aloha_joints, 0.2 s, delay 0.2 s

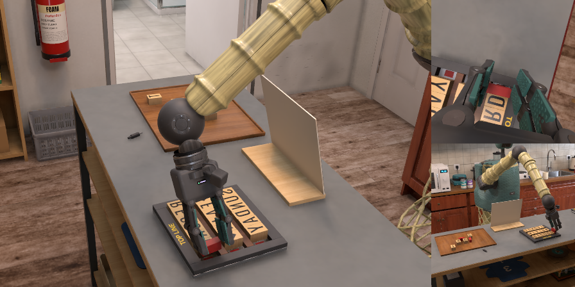R joints 128 -11 -8 81 46 -60 73, 864 -74 78, -6 43 -90, 99 -10 -12, 41. Torso joints 585. Base. Camera 1303 589 752, -47 -72 -51, -85 53 4
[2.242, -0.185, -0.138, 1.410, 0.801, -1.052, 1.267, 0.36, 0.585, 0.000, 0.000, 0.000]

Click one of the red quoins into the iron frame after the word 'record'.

[2.230, -0.182, -0.136, 1.410, 0.803, -1.041, 1.261, 0.28, 0.585, 0.000, 0.000, 0.000]
